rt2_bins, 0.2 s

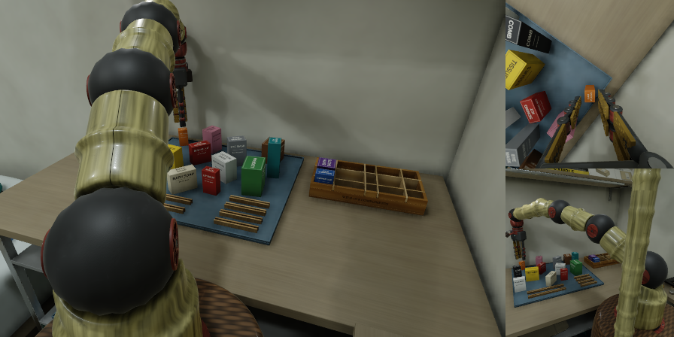R 847 178 107, 0 0 -100, 91 41 0, 37. Base. Camera -209 -159 515, 87 7 -49, 9 -100 1

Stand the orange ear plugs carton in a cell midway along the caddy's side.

0 129 127 116 128 128 123 184 128 128 128
